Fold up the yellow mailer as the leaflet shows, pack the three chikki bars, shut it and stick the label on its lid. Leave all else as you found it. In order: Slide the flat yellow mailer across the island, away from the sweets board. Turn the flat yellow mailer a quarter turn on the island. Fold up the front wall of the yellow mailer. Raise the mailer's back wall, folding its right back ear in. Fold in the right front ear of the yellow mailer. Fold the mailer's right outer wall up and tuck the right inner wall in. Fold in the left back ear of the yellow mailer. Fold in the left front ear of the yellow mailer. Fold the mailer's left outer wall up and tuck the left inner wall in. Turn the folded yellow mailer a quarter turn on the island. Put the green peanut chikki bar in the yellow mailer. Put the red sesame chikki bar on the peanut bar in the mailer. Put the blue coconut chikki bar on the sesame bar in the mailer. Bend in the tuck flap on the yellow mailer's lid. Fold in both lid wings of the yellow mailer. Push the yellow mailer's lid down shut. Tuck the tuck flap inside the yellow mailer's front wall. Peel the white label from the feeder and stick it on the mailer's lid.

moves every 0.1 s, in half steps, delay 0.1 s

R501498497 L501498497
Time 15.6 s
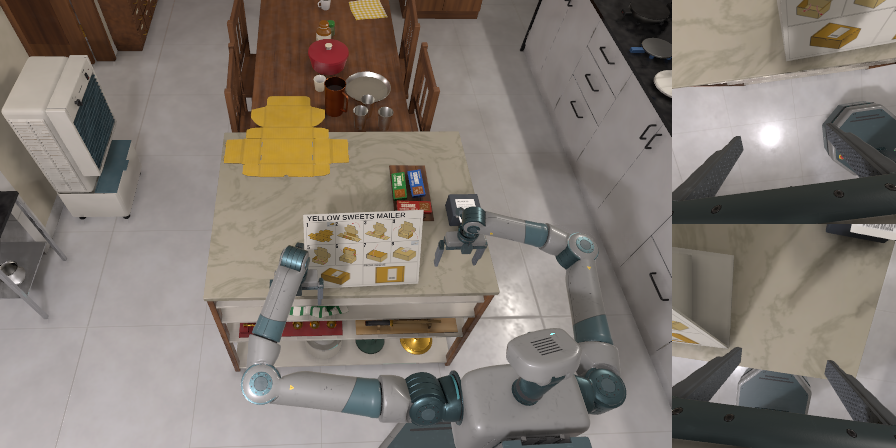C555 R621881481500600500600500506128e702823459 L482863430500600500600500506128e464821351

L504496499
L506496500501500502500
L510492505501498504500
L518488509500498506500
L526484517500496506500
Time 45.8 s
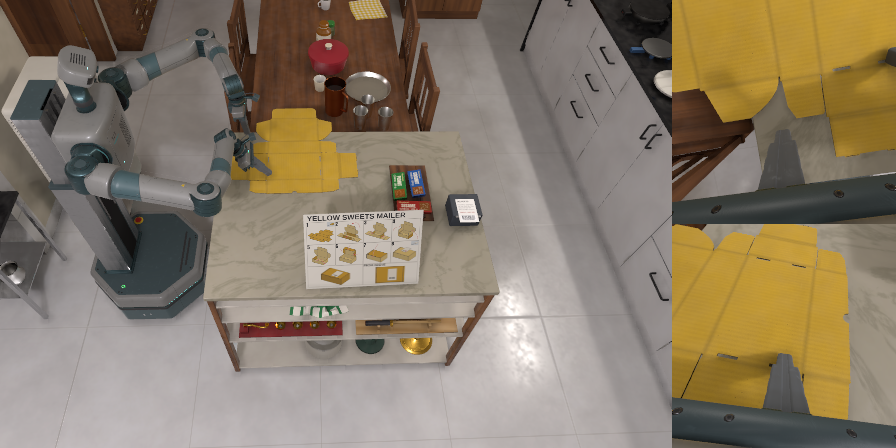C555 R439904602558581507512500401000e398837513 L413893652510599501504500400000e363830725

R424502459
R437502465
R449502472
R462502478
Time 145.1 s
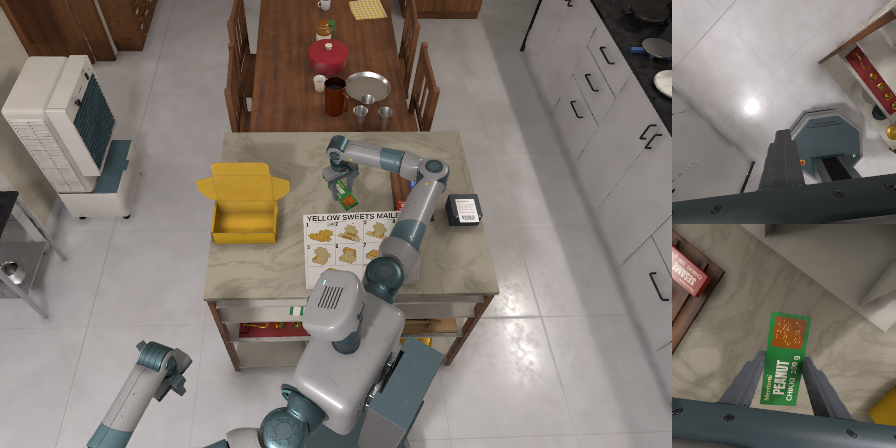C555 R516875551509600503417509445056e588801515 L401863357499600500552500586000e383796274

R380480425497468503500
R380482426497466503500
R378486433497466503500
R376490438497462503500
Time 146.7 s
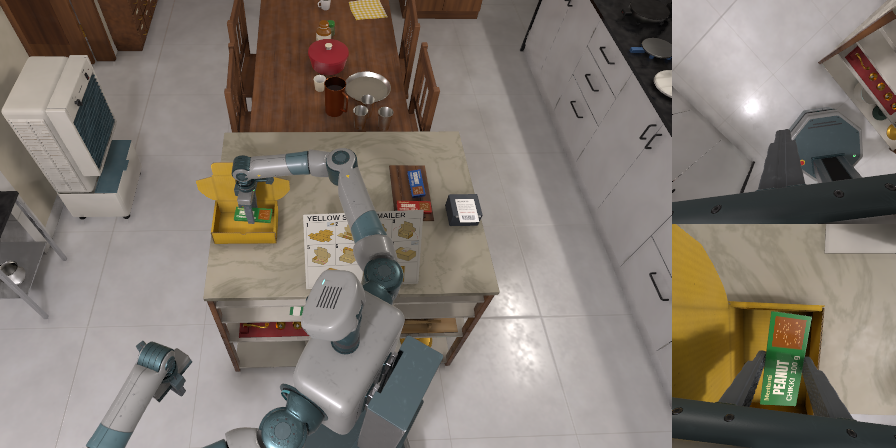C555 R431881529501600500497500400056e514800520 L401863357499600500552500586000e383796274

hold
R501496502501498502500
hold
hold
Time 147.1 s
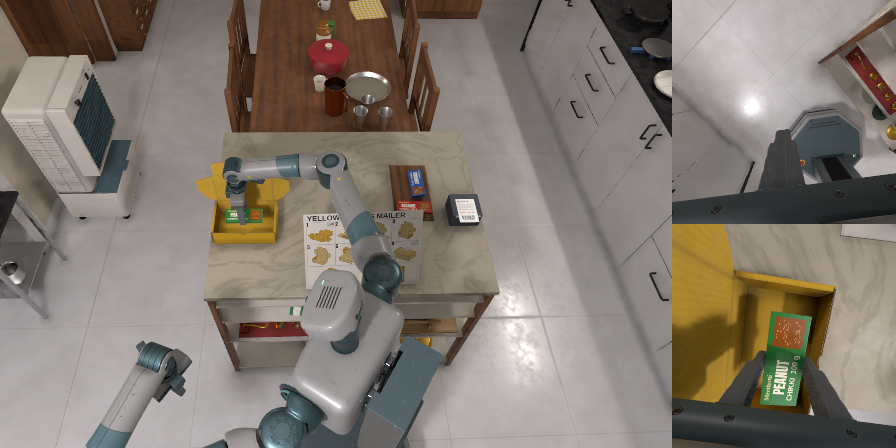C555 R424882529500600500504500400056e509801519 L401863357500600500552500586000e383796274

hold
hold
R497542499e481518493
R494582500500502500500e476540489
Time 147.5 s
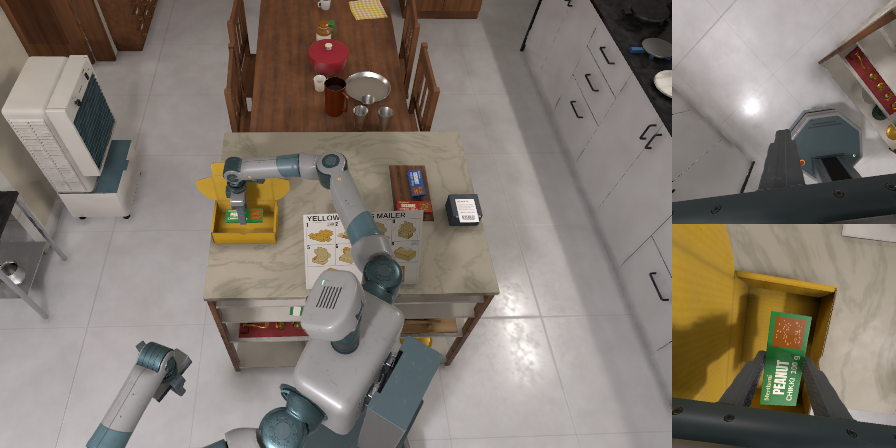C555 R424882529500600500505500400056e509801519 L401863357500600500552500586000e383796274

R494604500e471552486
R496596501e473550488
R500578500
R504558499
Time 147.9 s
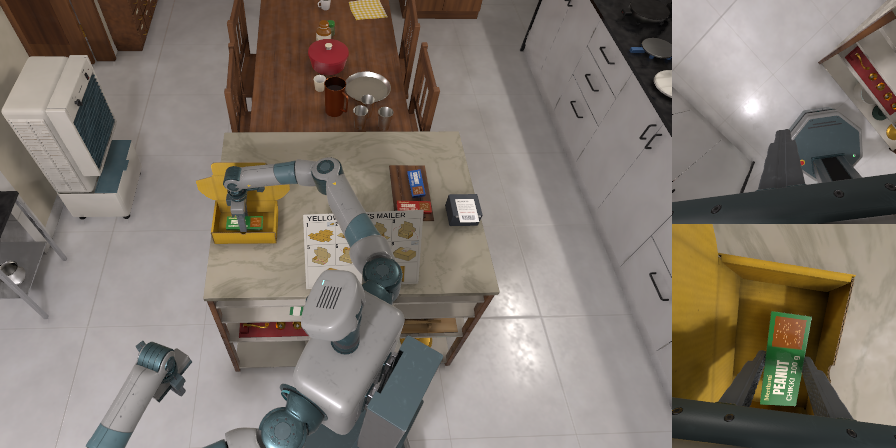C555 R423897529501600500504500400056e505808517 L400863357500600500552500586000e383796274

R501532497
R501516497500500500516
hold
R502502499
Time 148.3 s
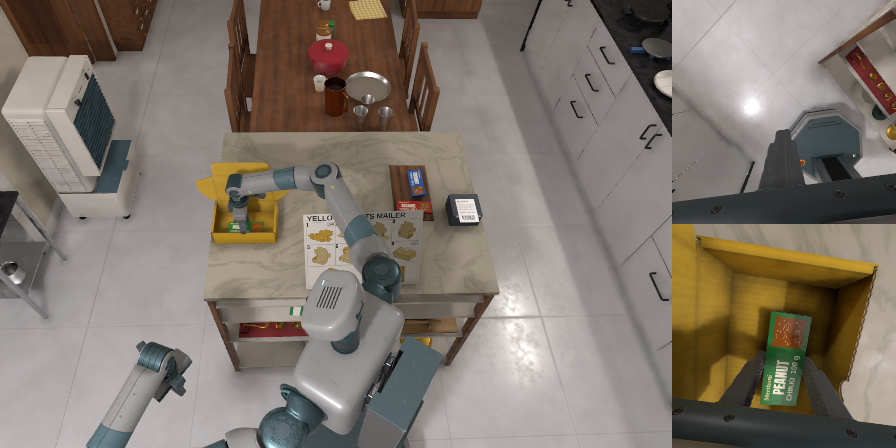C555 R423904529500600500504500400060e504812517 L401863357500600500552500586000e383796274

hold
R504490499
R504452499
R506410498
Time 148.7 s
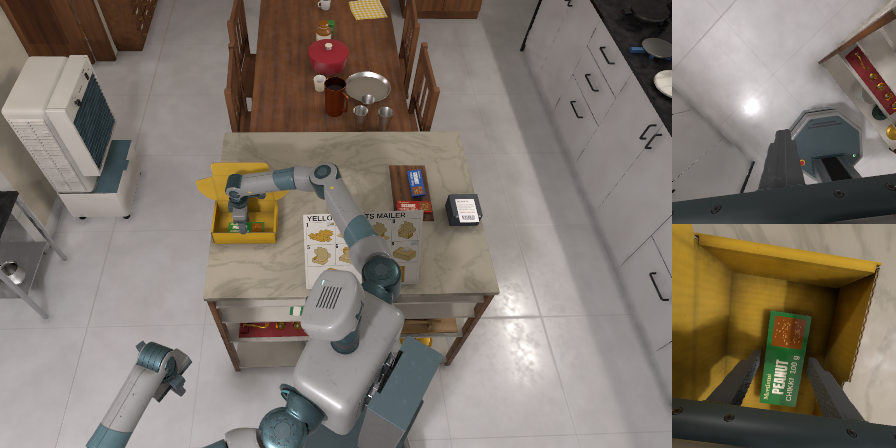C555 R423905529500600500504500400072e504812516 L401863357500600500552500586000e383796274

R518380498
R539378498
R573398500500500500500
R601424500
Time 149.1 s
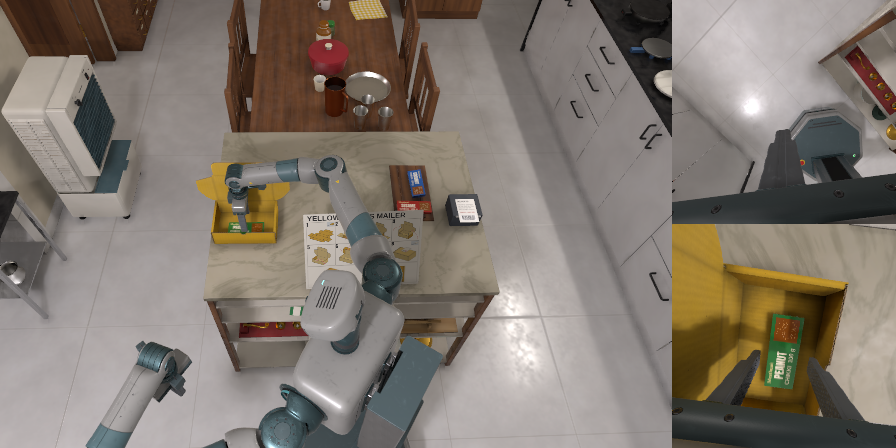C555 R426889529500600500504500400072e509804519 L401863357500600500552500586000e383796274

R624448501
R632460500e622478522
R637466501497502499500e629484516
R636468499e624486509
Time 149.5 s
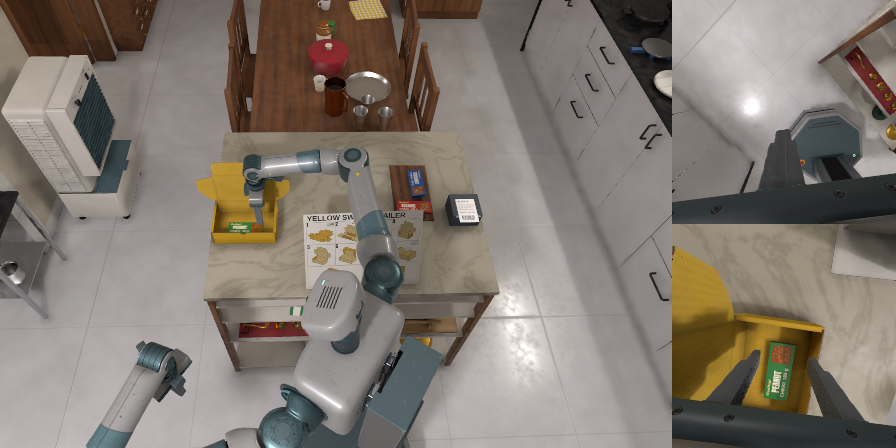C555 R441879529500600501504501400072e528798524 L401863357500600500552500586000e383796274

R638470499499502498500
R638470499499502498500
R638476505
R640484511
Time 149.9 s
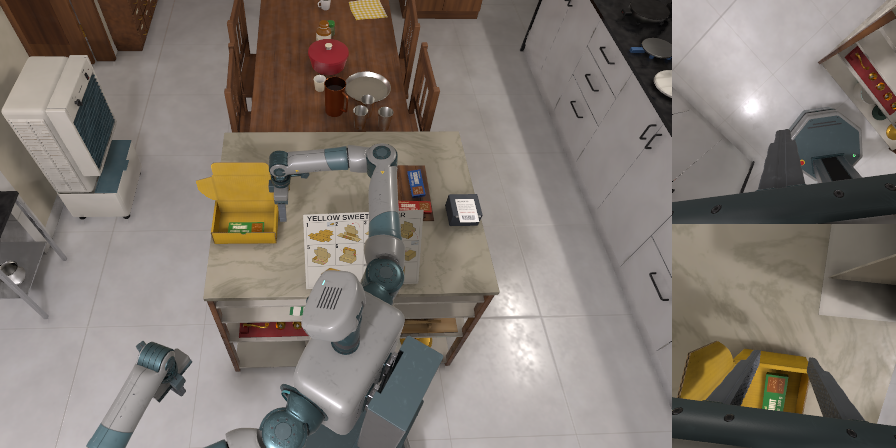C555 R466873529499600501503501400072e551797524 L401863357500600500552500586000e383796274

R638496519499502498500
R636506526
R635514531
R634516531
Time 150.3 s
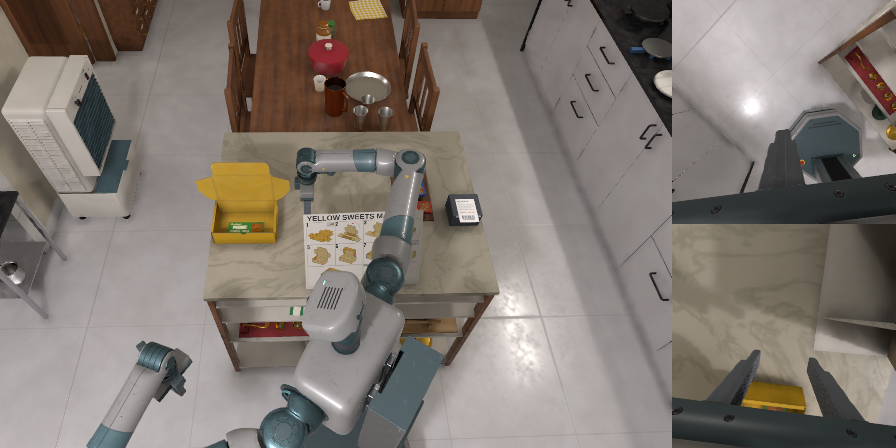C555 R488871532499600501502501400072e573799521 L401863357500600500552500586000e383796274

R634516531
R634516531499502498500
R634518533
R632518534500502500500
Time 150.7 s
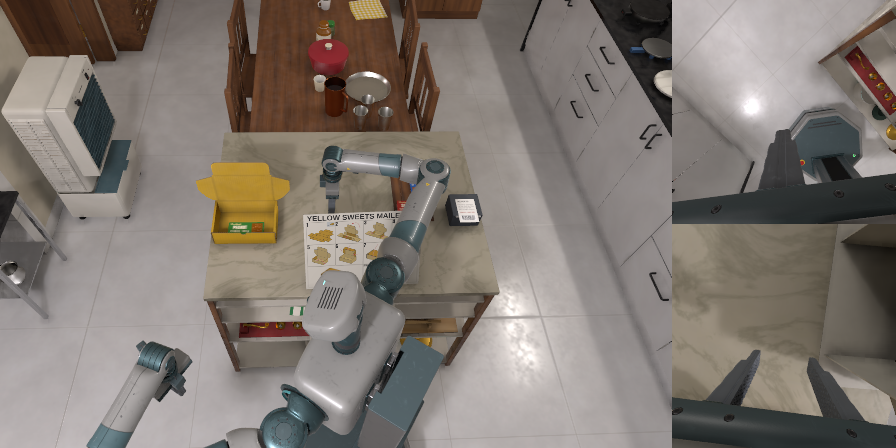C555 R508874537500600500502500400072e592802513 L401863357500600500552500586000e383796274

R632516534
R632516532
R634516533e572514444
R632516534e565518446
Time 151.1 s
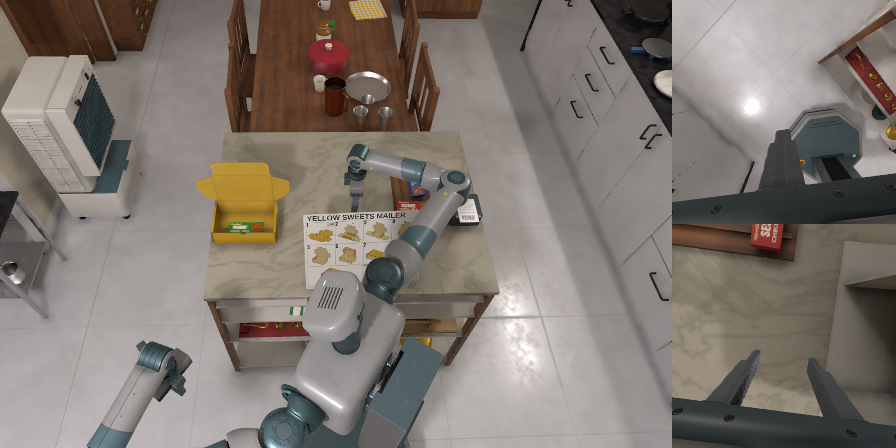C555 R532878544499600500501500400072e608804504 L401863357500600500552500586000e383796274

R632518534
R632518532499502498500
R634518531
R634516531
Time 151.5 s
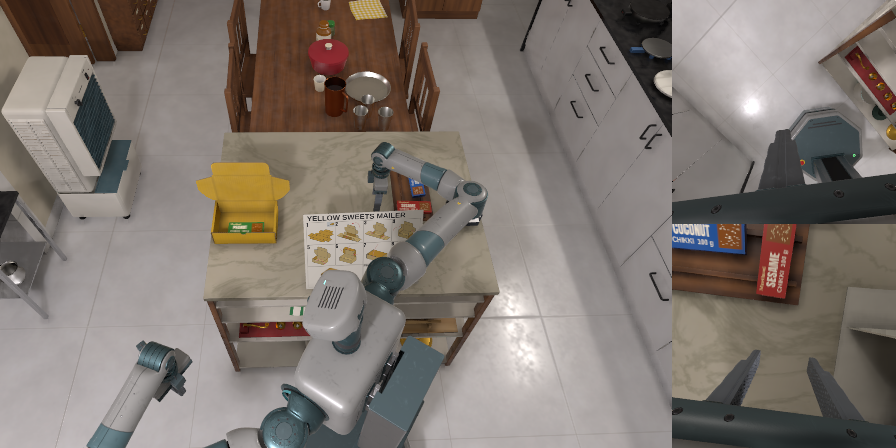C555 R554881550500600500501500400072e619806494 L401863357500600500552500586000e383796274

R634516531502502499500e541506456
R634516533e535508460
R632516534e530510463
R625514532e519510475
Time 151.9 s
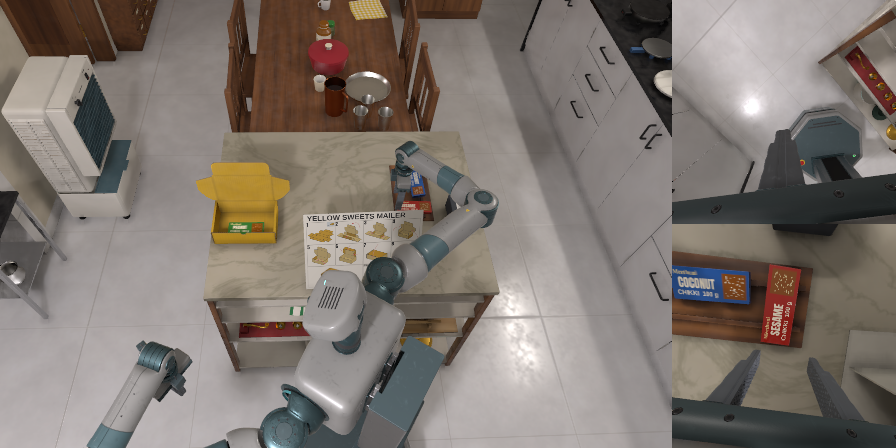C555 R576884555500600500500499400072e626807487 L401863357500600500552500586000e383796274

R591510522e512506484
hold
hold
hold
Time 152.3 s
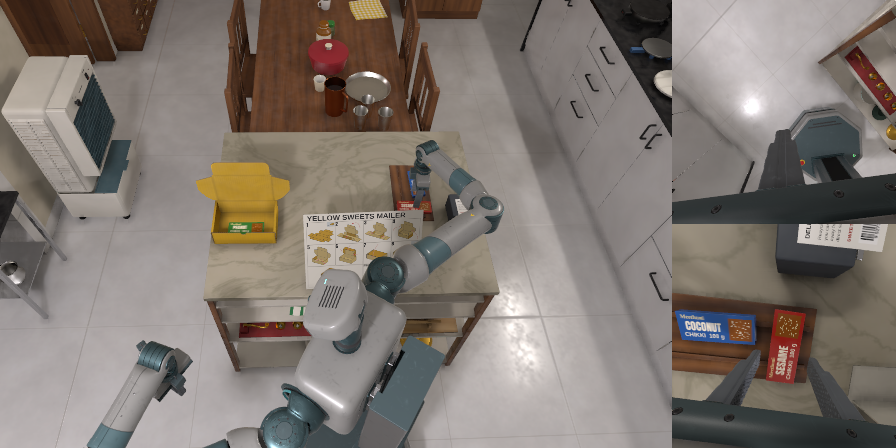C555 R592886559499600500499500400072e628808483 L401863358500600500552500586000e383796274

hold
hold
hold
R503534495
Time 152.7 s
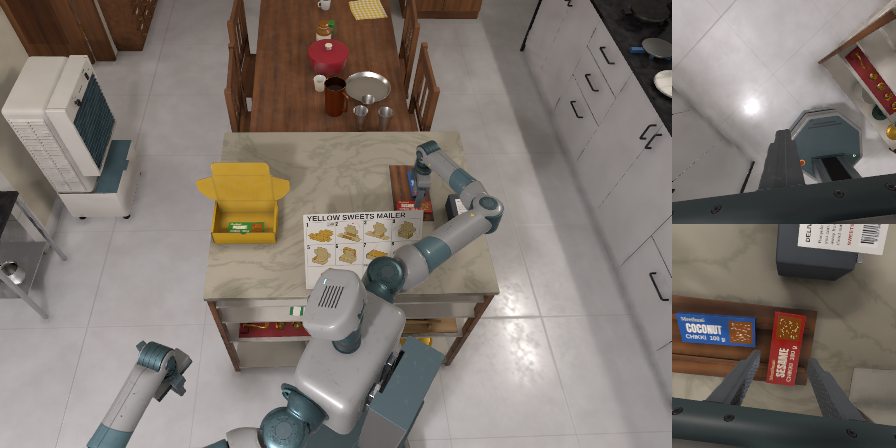C555 R593887560500600500499500400072e629808483 L401863357500600500552500586000e383796274

R505568494
R505584494e490518509
R503574497
R501546497
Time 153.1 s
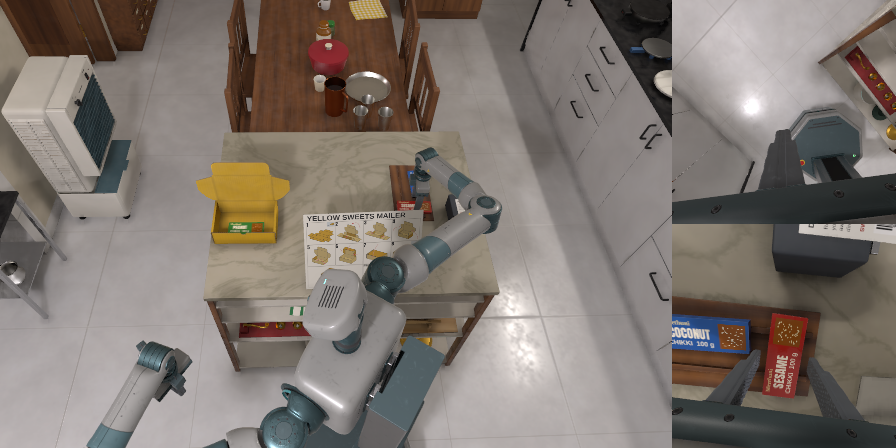C555 R594895559500600500499500400072e628809484 L401863357500600500552500586000e383796274

R501522496
hold
hold
hold
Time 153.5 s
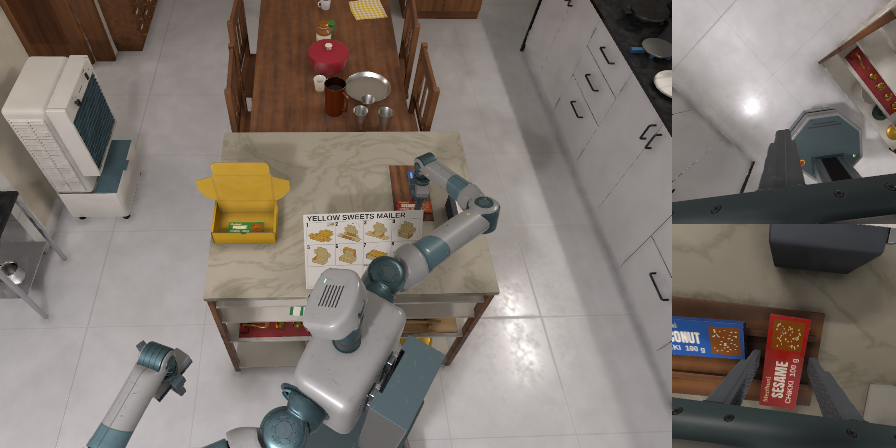C555 R594902559500600500499500400072e627810484 L401863357500600500552500586000e383795274

R499498498500500500472
hold
hold
R501496497
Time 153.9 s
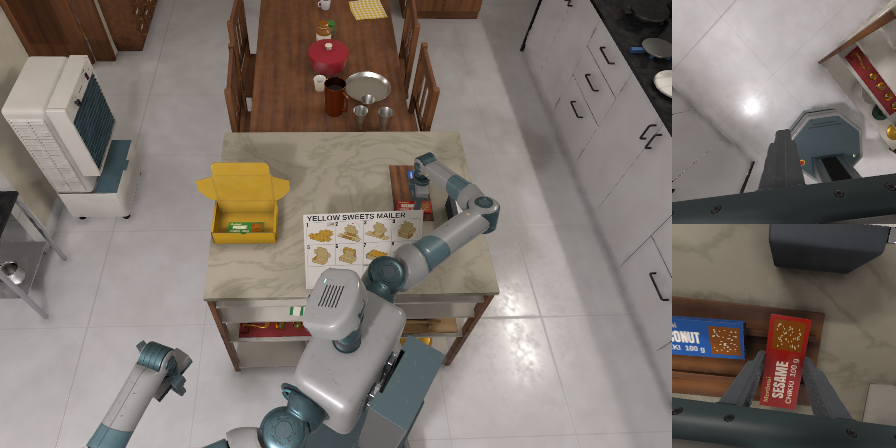C555 R594902559500600500499500400055e627810484 L401863358500600500552500586000e383795274

R501488497
R499450498
R492410496e510484491
R467392487e508480493
R435398479e497488505
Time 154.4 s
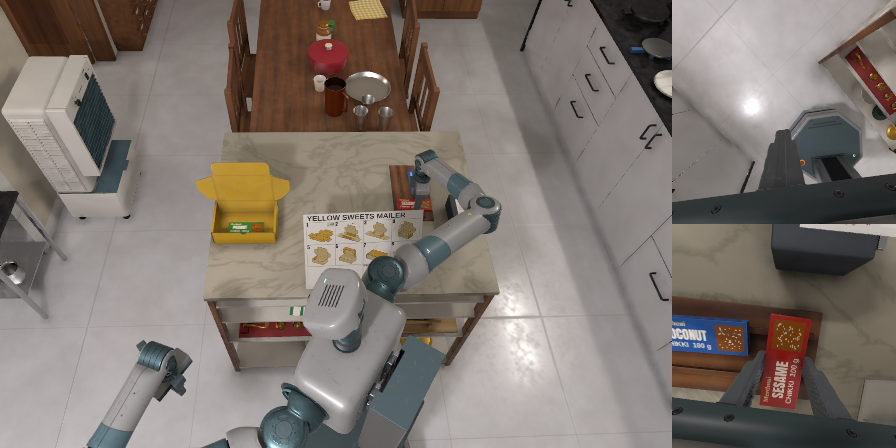C555 R593896559500600500499500400055e628809483 L401863358500600500552500586000e383795274

R402424470
R378448467
R367468464500498500500
R364476461e460492546
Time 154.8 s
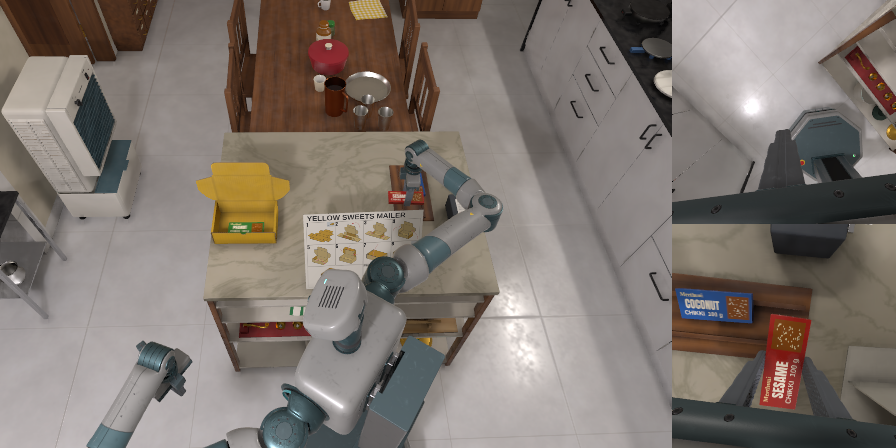C555 R582883556500600500499500400055e627807485 L401863357499600500552500586000e383796274

R363480459e453496550
R365480458e446496555
R364480461e439490559
R364482461e431490561
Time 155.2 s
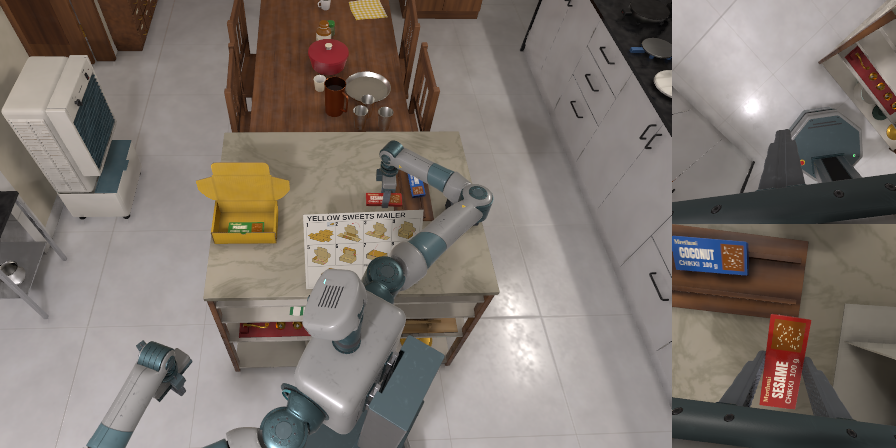C555 R557879549501600501500501400055e620806493 L401863358499600500552500586000e383796274

R363482459499498503500
R363482459
R364482461
R364482461
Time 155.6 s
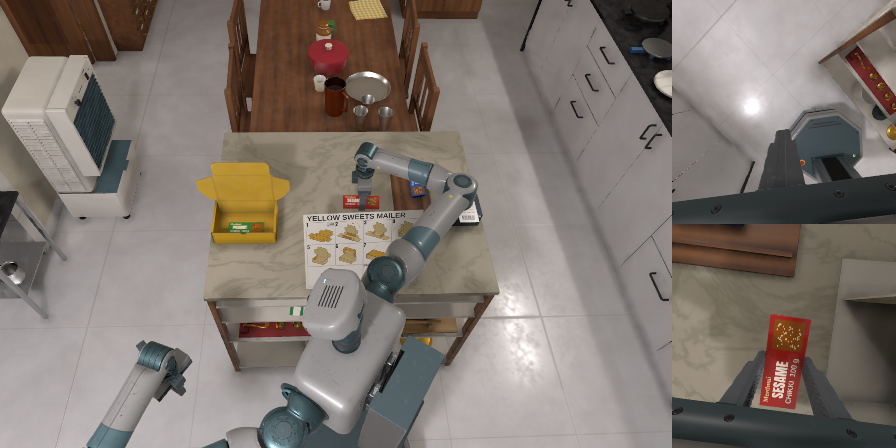C555 R534876544500600500501500400055e609803503 L401863358499600500552500586000e383796274

R364482461
R363482459500498500500
R363480459
R364480461
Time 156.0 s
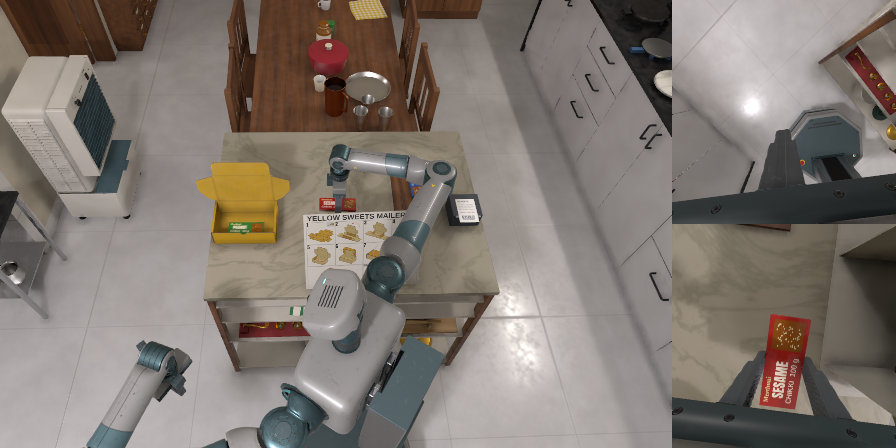C555 R511874538500600500501500400055e592800513 L401863358499600500552500586000e383796274

R363484463
R363490465e371478536
R361496470
R361502477501498502500
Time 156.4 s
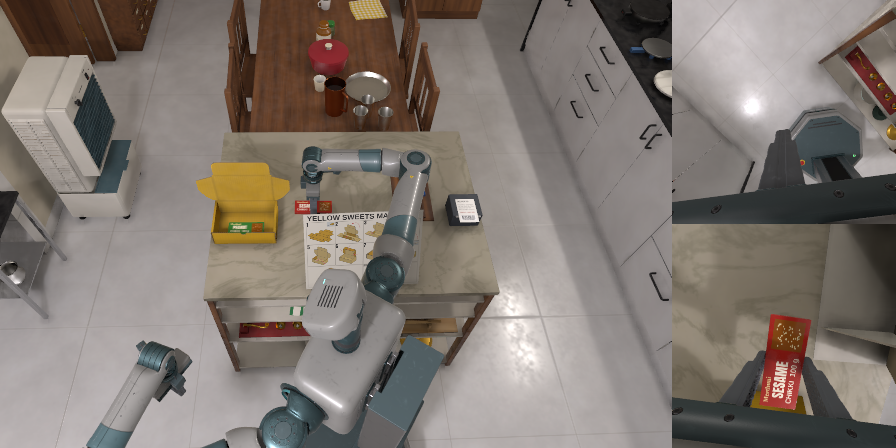C555 R488872532501600500501500400055e572798521 L401863357499600500552500586000e383796274

R361510483
R362518487
R363524491
R362526495501498502500e351506494
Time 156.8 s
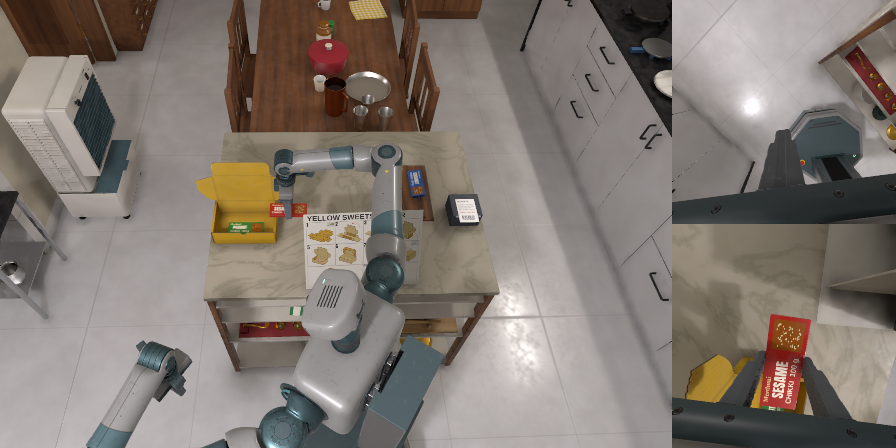C555 R468873530501600500502500400055e549796525 L401863357499600500552500586000e383796274

R362528495e351506486
R363528497503498501500
R363528497
R371526496503498501500
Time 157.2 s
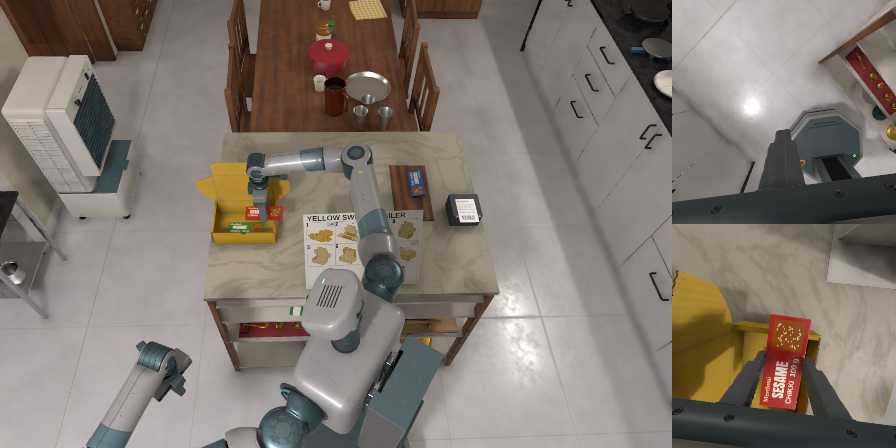C555 R442878529501600499503499400055e525797523 L401863357499600500552500586000e383795274

R407518498
hold
R485502500
hold
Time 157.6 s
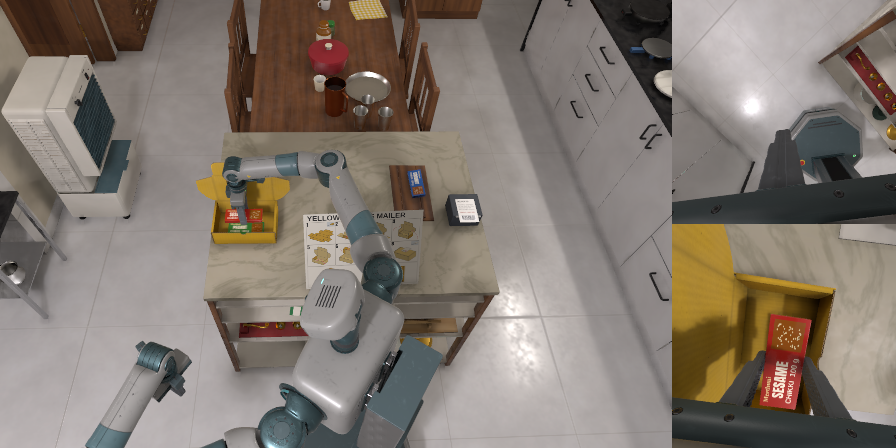C555 R424882529501600500504500400055e508799518 L400863357500600500552500586000e383795274

hold
hold
R502534499
R502568499
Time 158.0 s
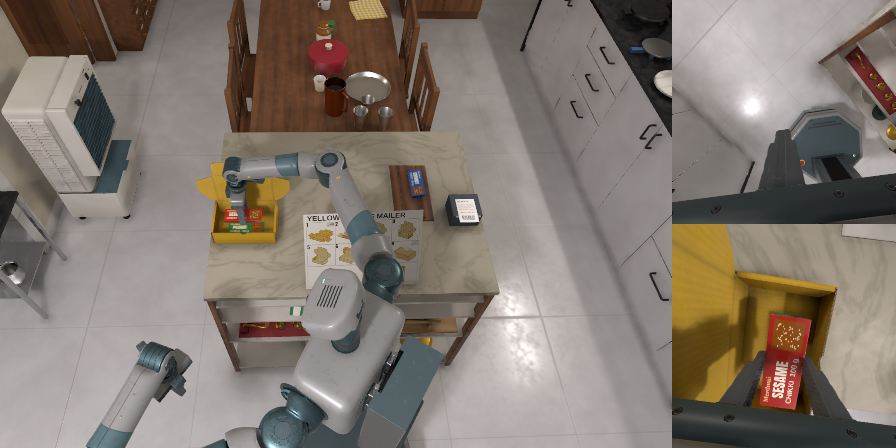C555 R424882529500600500504500400055e508800518 L401863357499600500552500586000e383795274

R504586499
R504580499
R504562499501500502500
R504548499
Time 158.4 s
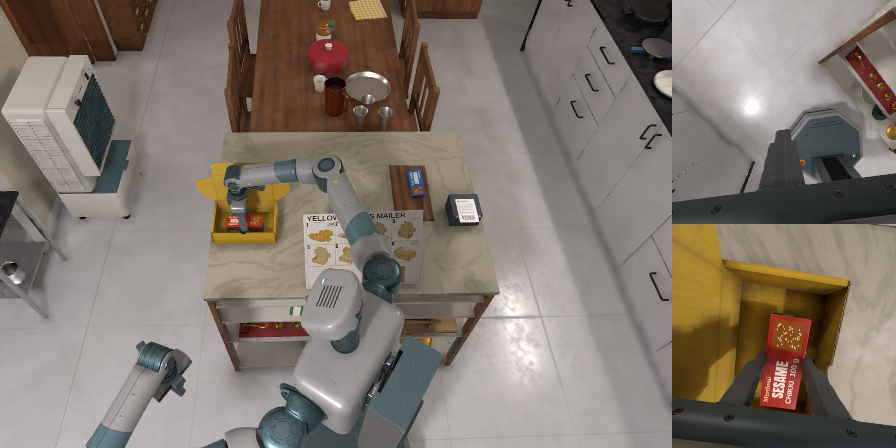C555 R424894529501600500504500400055e506806518 L401863357500600500552500586000e383795274

R504528499
R502514499500500500517
hold
hold
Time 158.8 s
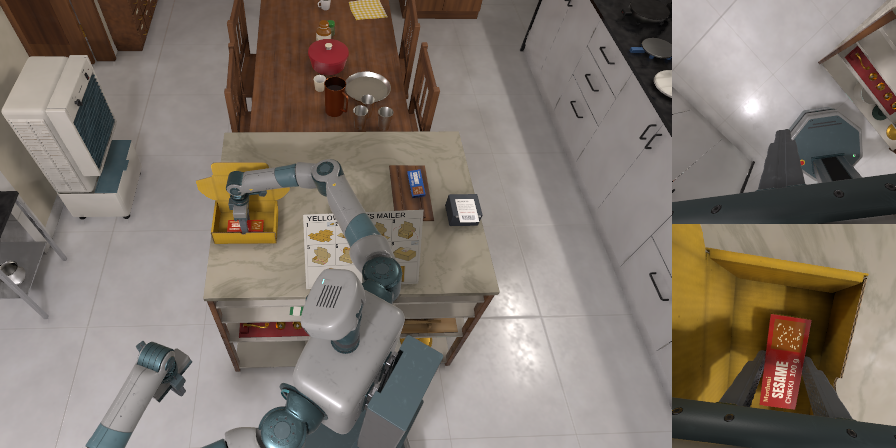C555 R424901529500600500504500400066e506809517 L401863357500600500552500586000e383795274

hold
R501490497
R502454499
R506412498501502502500
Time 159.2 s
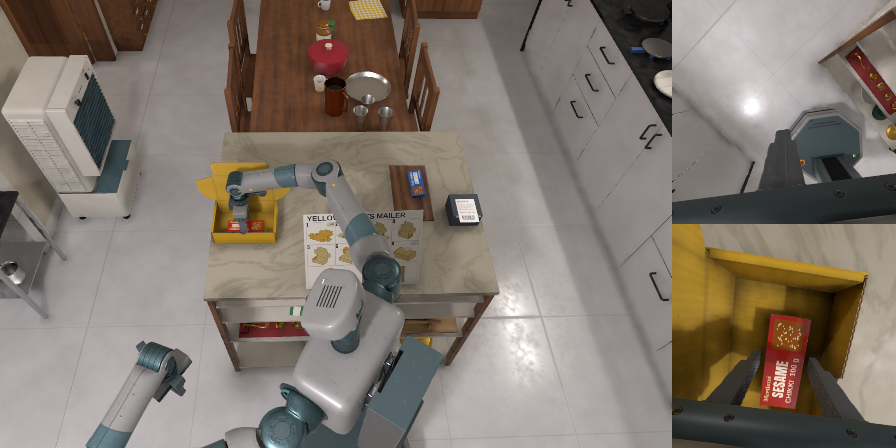C555 R424901529500600500504500400072e505809517 L401863357500600500552500586000e383795274

R527388500501510502500
R554388500500520500500e557438522 Le499502504
R590412499501530497500
R613436500501538497500
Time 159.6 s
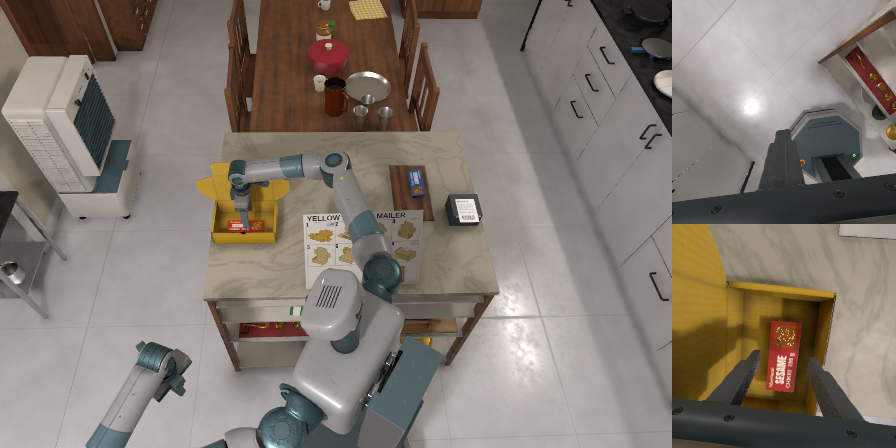C555 R429884529500600501497501400072e512801520 L401863357500600500552500586000e383796274

R630456501501544497500
R637464501501546497500
R639468501501548497500
R639470501501548496500
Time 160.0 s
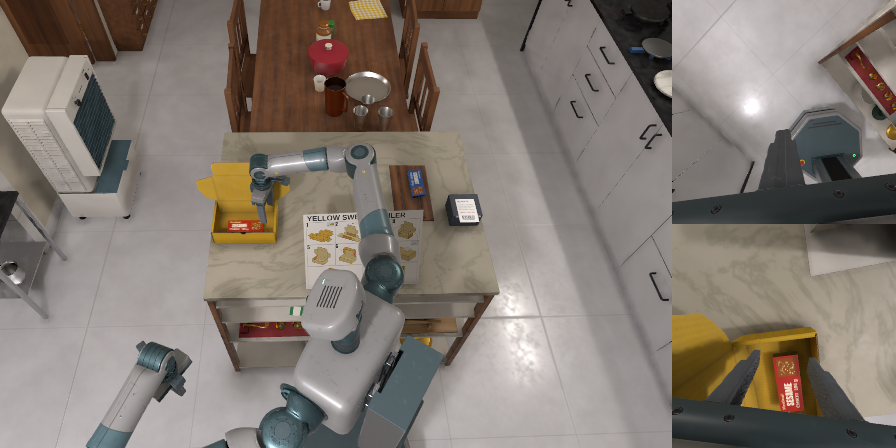C555 R450876529501600502473502404072e531796524 L401863357500600500552500586000e383796274

R639472502499546496500
R638474507499546496500
R637482516501542497500e618500488
R635490529501538497500
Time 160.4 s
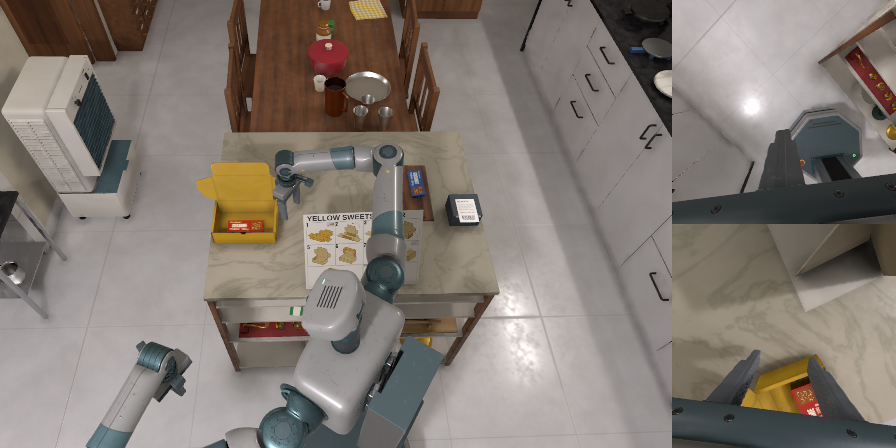C555 R472872530502600502449503414072e553795524 L401863357500600500552500586000e383796274

R631500543501534497500
R627510552499530498500
R625516559499528498500
R624516562501526497500
